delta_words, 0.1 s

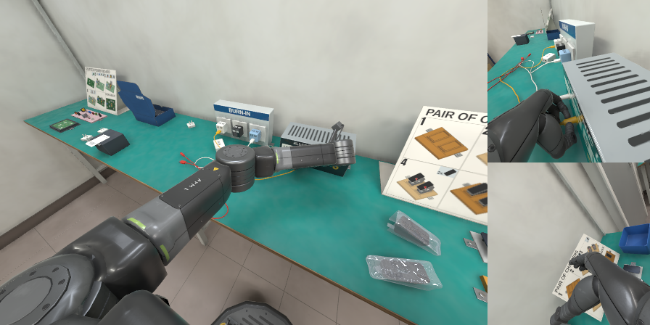R 483 75 204, 1 24 97, 98 19 -6, 96, tips 15 -12 123, 21 106 124, 4 106 125, -13 107 122, -28 104 102. L 211 474 503, 22 86 45, 91 -1 -42, 1, tips 17 -34 107, 19 -56 108, 7 -45 62, -10 -43 56, -22 -42 51. Base. Head 28 37. Camera 506, -4 68 73, 100 6 0

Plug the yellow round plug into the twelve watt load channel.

R right 0 tipaway 0 L away 1 open 2t500502500i500498500m500501501r500499499l500500500 B500500500
